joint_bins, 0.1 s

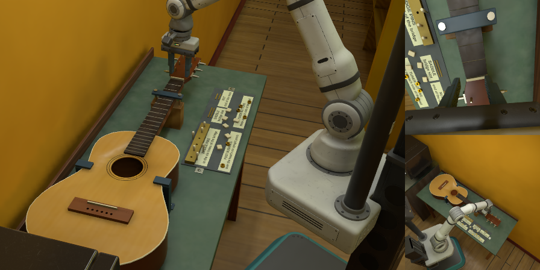R joints -9 29 96 0 55 -103, 607 87 142, 0 0 -100, 93 38 0, 43. Torso joints 429. Base. Camera -341 1083 940, 51 -61 -61, -74 -67 5

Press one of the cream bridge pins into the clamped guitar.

125 124 134 128 126 146 42 128 128 128 128
